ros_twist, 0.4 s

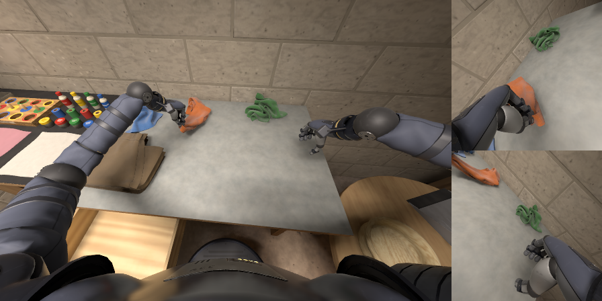R 478 -301 938, 0 0 -100, 98 17 0, 50, tips 15 14 124, 21 79 125, 4 79 126, -12 80 122, -27 82 109. L 635 201 900, 0 0 -100, -84 54 0, 0, tips 15 -39 125, 21 -51 126, 4 -52 126, -12 -47 122, -28 -49 109. Base. Head 0 53. Camera 124 0 1366, 61 0 -80, 0 -100 0

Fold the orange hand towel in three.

right_twist: {linear: {x: 0.000, y: 0.000, z: 0.000}, angular: {x: 0.00, y: 0.00, z: 0.00}}
right_gripper: {position: 0.050}
right_thumb: {thumb_x: 0.000, thumb_y: 0.000, thumb_z: 0.000}
right_index: {index_x: 0.000, index_y: 0.000, index_z: 0.000}
right_middle: {middle_x: 0.000, middle_y: 0.000, middle_z: 0.000}
right_ring: {ring_x: 0.000, ring_y: 0.000, ring_z: 0.000}
right_little: {little_x: 0.000, little_y: 0.000, little_z: 0.000}
left_twist: {linear: {x: -0.084, y: -0.015, z: 0.009}, angular: {x: 0.00, y: -0.01, z: 0.08}}
left_gripper: {position: 0.000}
left_thumb: {thumb_x: 0.000, thumb_y: 0.000, thumb_z: 0.000}
left_index: {index_x: 0.000, index_y: 0.000, index_z: 0.000}
left_middle: {middle_x: 0.000, middle_y: 0.000, middle_z: 0.000}
left_ring: {ring_x: 0.000, ring_y: 0.000, ring_z: 0.000}
left_little: {little_x: 0.000, little_y: 0.000, little_z: 0.000}
cmd_vel: {linear: {x: 0.000, y: 0.000}, angular: {z: 0.000}}
head: {pan: 0.00, tilt: 0.00}
